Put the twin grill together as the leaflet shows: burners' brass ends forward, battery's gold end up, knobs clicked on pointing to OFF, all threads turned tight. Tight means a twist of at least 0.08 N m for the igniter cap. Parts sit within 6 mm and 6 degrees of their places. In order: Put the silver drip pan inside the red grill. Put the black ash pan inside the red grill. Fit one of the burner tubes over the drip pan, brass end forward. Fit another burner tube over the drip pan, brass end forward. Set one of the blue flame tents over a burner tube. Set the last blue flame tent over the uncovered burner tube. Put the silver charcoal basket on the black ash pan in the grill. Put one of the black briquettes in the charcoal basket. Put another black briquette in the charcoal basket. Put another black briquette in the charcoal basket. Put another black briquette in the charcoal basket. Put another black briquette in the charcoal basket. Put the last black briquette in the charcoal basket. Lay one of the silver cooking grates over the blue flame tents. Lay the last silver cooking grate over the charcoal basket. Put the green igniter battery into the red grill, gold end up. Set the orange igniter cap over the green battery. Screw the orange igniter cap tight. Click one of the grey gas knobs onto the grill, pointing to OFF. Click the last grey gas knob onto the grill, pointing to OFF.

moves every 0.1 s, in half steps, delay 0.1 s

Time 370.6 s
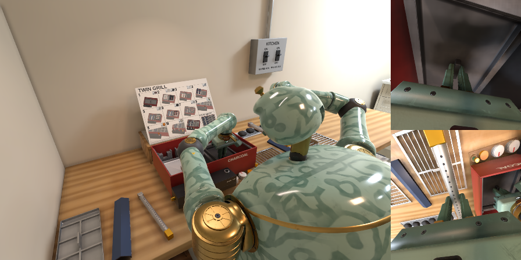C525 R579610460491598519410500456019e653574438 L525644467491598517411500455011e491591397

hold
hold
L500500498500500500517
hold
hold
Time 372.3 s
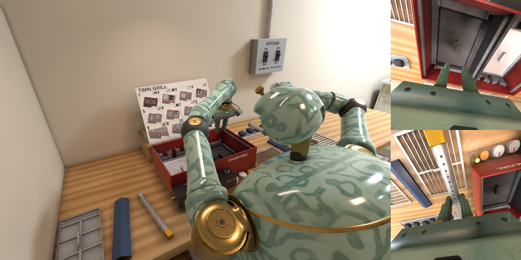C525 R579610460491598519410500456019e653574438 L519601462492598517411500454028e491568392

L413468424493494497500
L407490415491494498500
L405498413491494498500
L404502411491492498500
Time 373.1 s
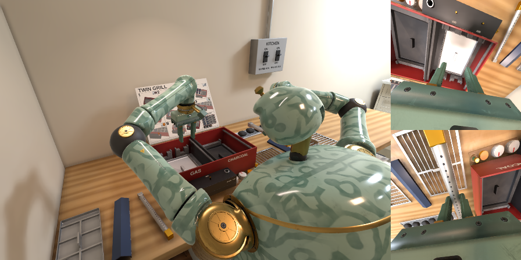C525 R579610460491598519410500456019e653574438 L479597426496600508416501446044e447563362

L405502413491494498500
L404502411491494498500
L407504413493494495500e455522411
L410518416493492495500e460534414
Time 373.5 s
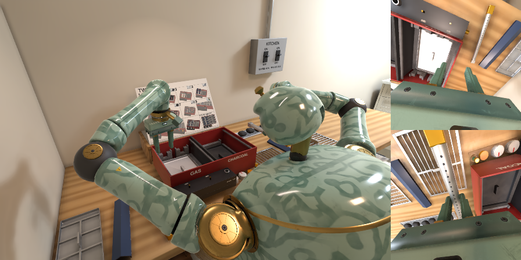C525 R579610460491598519410500456019e653574438 L459597407499600504418501443044e435566341

L417544423493494497500
L437574441494496499500
L462604465496496499500
L484612483
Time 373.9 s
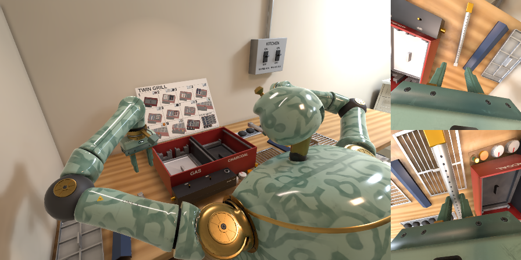C525 R579610460491598519410500456019e653574438 L445612394501600501420501440044e429578327

L494600493
L500576498
L502550498
L502526498
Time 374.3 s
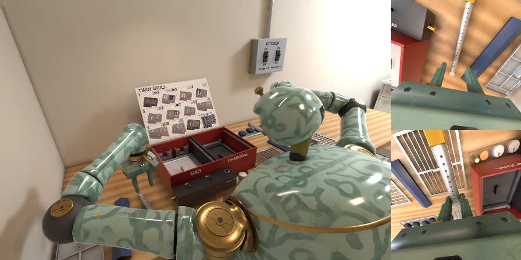C525 R579610460491598519410500456019e653574438 L445631393500600500421500439044e427587325

hold
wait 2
L500500500
hold
hold
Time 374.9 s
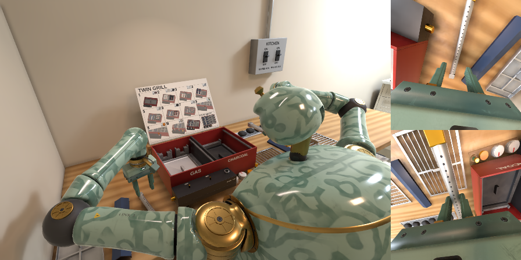C525 R579610460491598519410500456019e653574438 L445631393500600500421500439044e427587324

hold
L510510488
L518524476
L525540464
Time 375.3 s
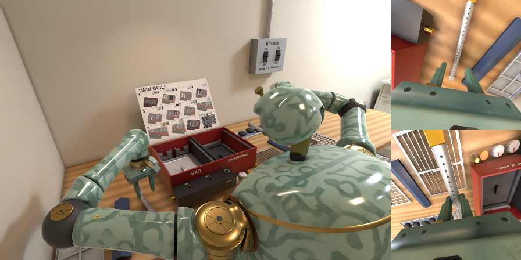C525 R579610460491598519410500456019e653574438 L447634391500600500421500439044e427589322

L531552459
L522558469
L511558484
L507546493
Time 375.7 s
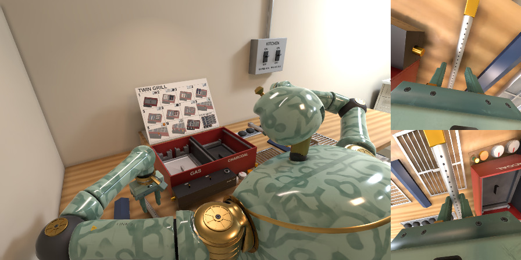C525 R579610460491598519410500456019e653574438 L451647385500600500421500439044e427593317

L503530495
L502516498
L500506500500500500460
L500500500500500500460
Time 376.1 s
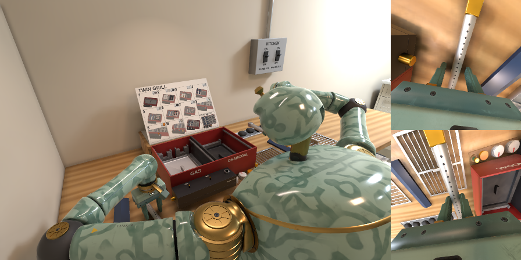C525 R579610460491598519410500456019e653574438 L452651385500600500420500439039e427595317

L500498498500500500461
hold
hold
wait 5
L500482500
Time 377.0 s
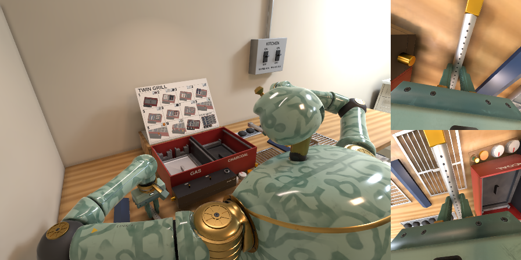C525 R579610460491598519410500456019e653574438 L452651384500600500420500439019e427595317

L500464500
L500444498
L502426498
L502418500
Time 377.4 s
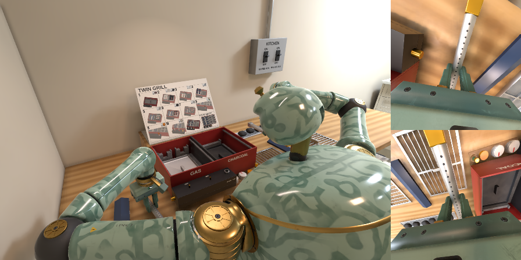C525 R579610460491598519410500456019e653574438 L452637384500600501420501439019e427591317

L503414504
L511408514498502500500
L524406530498504500500
L544426556500506500500
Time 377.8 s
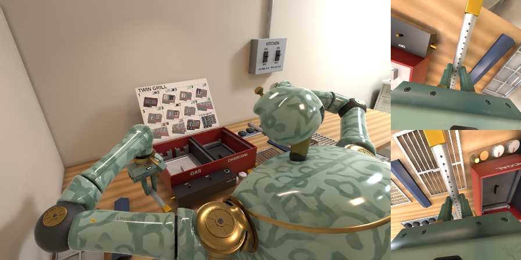C525 R579610460491598519410500456019e653574438 L455618390500600500419500441019e428582323

L561454578500508500500
L569478588500510500500
L574492591502510500500
L574498591502510500500
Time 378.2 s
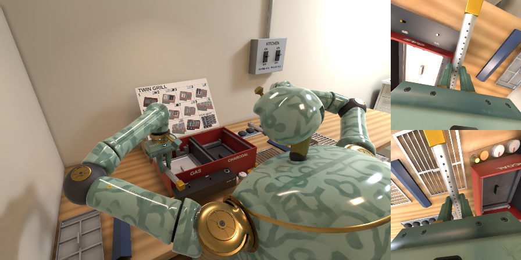C525 R579610460491598519410500456019e653574438 L470614409500600499415500447019e434574346

L574500591502508500500
L574500593504508499500e557504599
L572500592504510499500
L561500579502508500500
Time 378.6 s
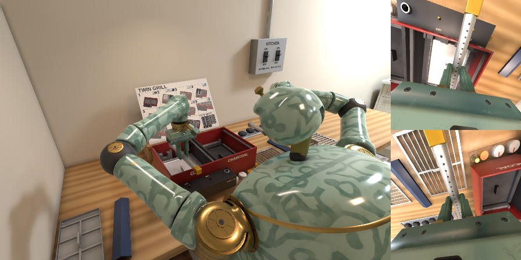C525 R579610460491598519410500456019e653574438 L485614430500600499412500453019e447573368

L550500563502506500500
L535500542
L519500523504504499500
L508500511
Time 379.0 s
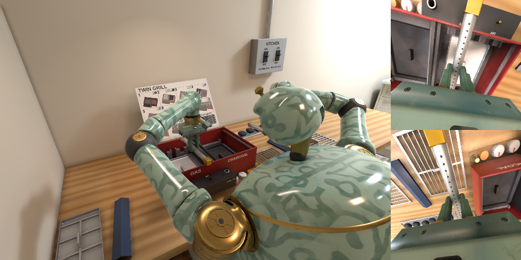C525 R579610460491598519410500456019e653574438 L492614438500600500411500455019e456574377

L503498504
L500498502
hold
hold
